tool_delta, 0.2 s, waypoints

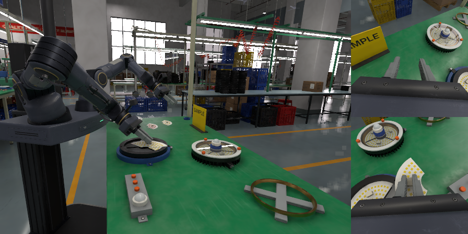R -102 281 785, 78 62 -12, -15 0 -99, 12. L -5 181 1178, 76 59 -27, -34 0 -94, 44. Base. Camera 385, 1 22 97, 100 -3 0

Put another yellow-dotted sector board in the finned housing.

R485462473528500478497 L500500500 B500500500
